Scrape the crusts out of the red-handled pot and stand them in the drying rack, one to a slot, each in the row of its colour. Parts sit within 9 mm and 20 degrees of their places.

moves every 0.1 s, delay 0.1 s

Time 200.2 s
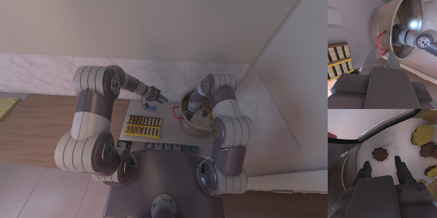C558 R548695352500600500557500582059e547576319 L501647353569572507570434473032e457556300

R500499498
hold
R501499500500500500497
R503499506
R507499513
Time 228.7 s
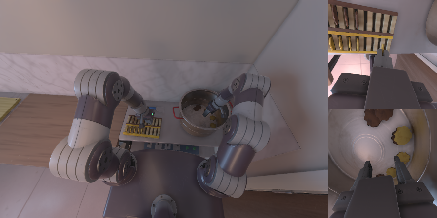C558 R585691356492600503594507535056e573577316 L473675329514599500598486485004e460556298

R512511499496513492500 L477520492500497514500e507508517
R505506499498507495500 L489512496500498509500
hold
L499500498
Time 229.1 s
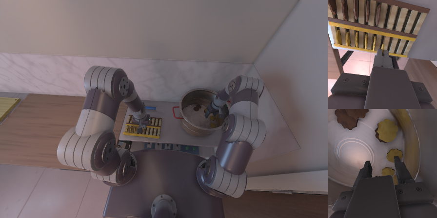C558 R588695356500600500597500523056e573580318 L467681327500600500599500488004e462558302

hold
hold
R502505499500500500460 L499508499
R504511498500501500460 L499517499
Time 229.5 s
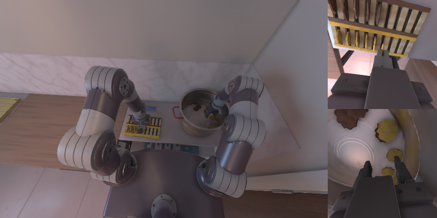C558 R589696356500600500597500523035e573581319 L467683327500600500599500488004e462559303

R504515498500501500460 L500520500
R503515499500500500489 L500519500
R501513499 L499518499
R500509499501500499500 L499515498500500500510
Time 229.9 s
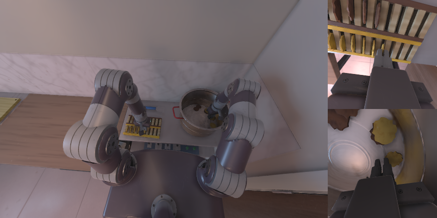C558 R590702355500600499598501522008e575586320 L466691327500600500599500488004e463566309

R499505499 L500508499
R499501499
hold
hold
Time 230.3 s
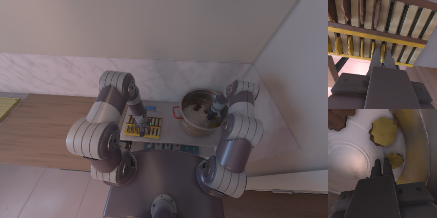C558 R590703356501600500598499522008e575587321 L467693327500600500599500488014e463568310

hold
R494500498 L501492501501501498500
R489500498 L504482504501501495500
R486500497 L512474509501502490500
R486500496 L520469515502503485500
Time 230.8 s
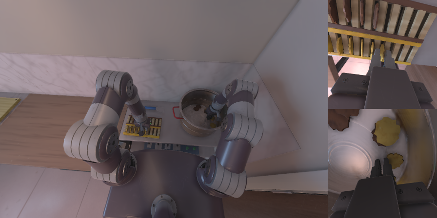C558 R587703355501600500598499522008e572586321 L468688328505600500599495487014e461564304

R486500497 L526465519502503483500
R488500498 L529463522502503483518
R492495499 L530463524503503483500
R498490499500500501540 L530463523503503483500
